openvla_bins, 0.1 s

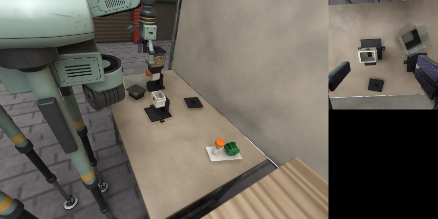R -85 -249 724, -11 75 65, -40 -63 66, 117. Base. Camera 608, 10 -75 -65

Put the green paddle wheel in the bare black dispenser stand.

143 141 126 126 129 129 163 128 128 128
